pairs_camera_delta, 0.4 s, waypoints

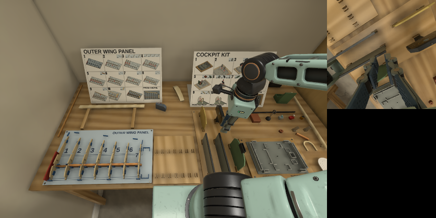R 247 69 612, -1 63 78, 25 -75 61, 18. Base. Head -1 52. Camera 1536, 0 -62 -78

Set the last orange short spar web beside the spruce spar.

position x=+148 y=-12 z=+16 rotation rx=-0.1 ry=+6.2 rz=+6.6 | base forward=+0 left=+0 turn_left=+0.0
